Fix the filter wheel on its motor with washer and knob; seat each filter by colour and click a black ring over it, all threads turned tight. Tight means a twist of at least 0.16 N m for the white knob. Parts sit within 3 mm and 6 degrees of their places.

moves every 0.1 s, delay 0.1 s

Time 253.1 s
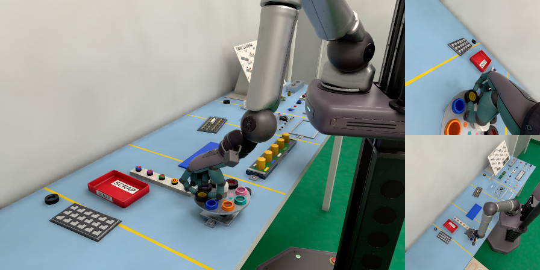C524 R499615415496600501407495536018t517524606i517569608m506545565r490542558l478542552e543482432

R501515501
R500507501500500499500
R501498500t503526490i504474486m500500499
R500493500t503527489i504473486l500500499
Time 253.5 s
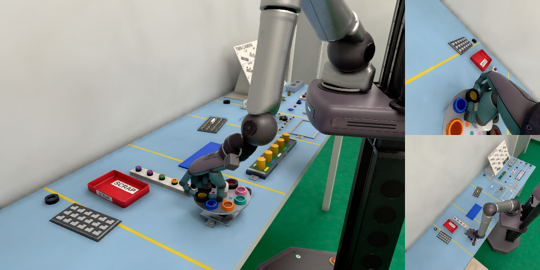C524 R499617415496600501407495536018t516524605i518569607m506545565r490542557l478542552e543483431

R501491500t503528488i504473485
R501491501t504529486i504473484
Rt504530484i504473482r499501499
hold
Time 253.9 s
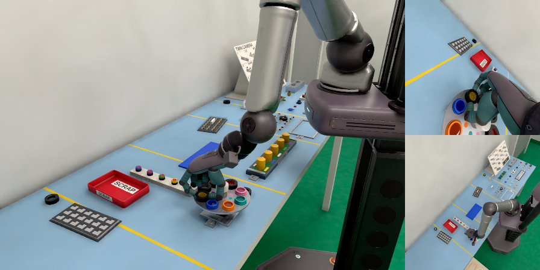C524 R499615415497600501407496536017t516524608i518568609m506545564r490542557l478542552e543482432

Rt504530482i506472480m500500499
hold
hold
Rt502517493i503483492
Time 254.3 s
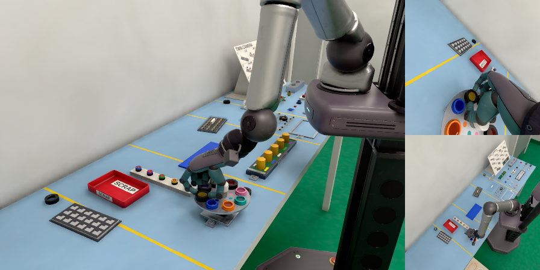C524 R499615415496600501407496536017t517524608i517568609m506545563r489543556l478542551e544481433

Rt500499500i501500500m500500501
Rt500498500i500502500
Rt500495500i500505499
Rt499491500i499511499m500499503r500499502l500500501
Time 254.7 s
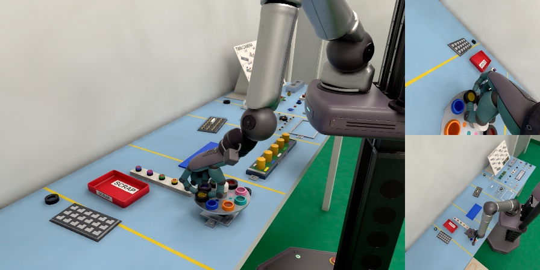C524 R499614415496600501407496536019t517523608i517569609m506545564r489543556l478542551e544481433

Rt499494499i499508499m500499506r500500504l500500503
Rm500500506r500499504l500499504
Rt500500499i499500500m500500506l501497504
R501497501m500500505r501497504l501498504
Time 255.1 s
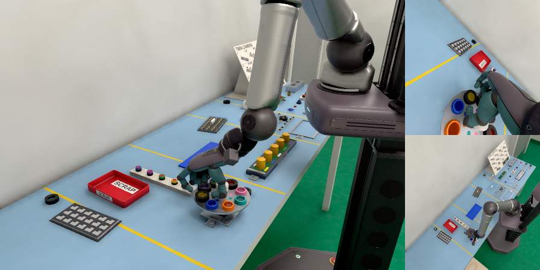C524 R499614415496600501407496536030t516516607i516578608m506544570r490542560l478541555e544481433

R501492501i500499500r501498504
R501484501r500499504
R501477501l501500502
R500470508500501500500r500500502
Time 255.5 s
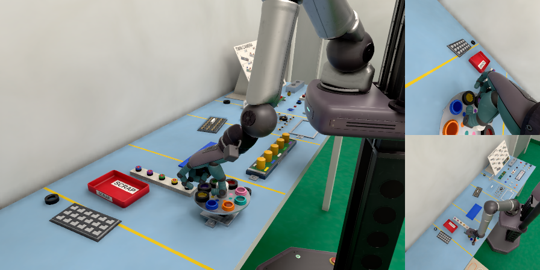C524 R499611415496600501407496536029t516516607i516577608m506544574r490540565l478539558e545479434

R497464520500503500500
R494465540500506500500
R492472561500509500500
R492483577500512500500
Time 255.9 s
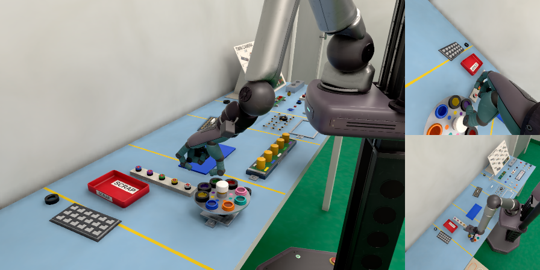C524 R498600422496600502408496539029t516516607i516577608m506544574r490540566l479539559e550471441

R493491585500514500500e505486529
R496496588500514500500e503490527
R500498588500514500500e501493526
R504499589500515500500
